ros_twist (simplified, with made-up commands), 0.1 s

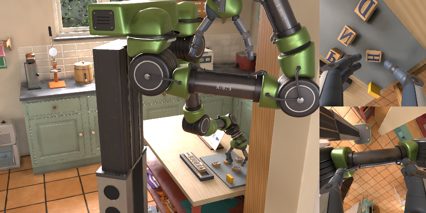R 263 -215 1634, 0 0 -100, 100 0 0, 126, tips 0 -75 146, 12 74 147, -12 74 147. L 303 592 885, -3 0 -100, 95 -32 -3, 51, tips 0 35 145, 12 -33 146, -12 -34 146. Base. Camera 342 -1083 1791, -26 91 -33, 96 27 -1

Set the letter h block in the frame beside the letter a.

right_twist: {linear: {x: 0.000, y: 0.000, z: 0.000}, angular: {x: 0.00, y: 0.00, z: 0.00}}
right_gripper: {position: 0.126}
right_thumb: {thumb_x: 0.000, thumb_y: 0.000, thumb_z: 0.000}
right_index: {index_x: 0.000, index_y: 0.000, index_z: 0.000}
right_middle: {middle_x: 0.000, middle_y: 0.000, middle_z: 0.000}
left_twist: {linear: {x: 0.000, y: 0.000, z: 0.000}, angular: {x: 0.00, y: 0.00, z: 0.00}}
left_gripper: {position: 0.051}
left_thumb: {thumb_x: 0.000, thumb_y: 0.000, thumb_z: 0.000}
left_index: {index_x: 0.000, index_y: 0.000, index_z: 0.000}
left_middle: {middle_x: 0.000, middle_y: 0.000, middle_z: 0.000}
cmd_vel: {linear: {x: 0.000, y: 0.000}, angular: {z: 0.00}}
